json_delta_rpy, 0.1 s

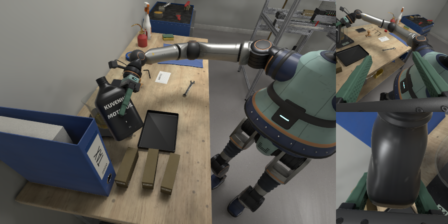R 655 -362 176, 69 54 -48, 13 -75 -65, 57. L 302 105 463, -13 -94 -33, -93 1 36, 80. Camera 780 71 626, -44 -54 -72, -81 59 6

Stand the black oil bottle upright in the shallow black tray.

{"right": {"position": {"x": -10.1, "y": 2.9, "z": -0.2}, "rotation": {"roll": -3.5, "pitch": -1.1, "yaw": 1.6}, "grip": 0.59}}
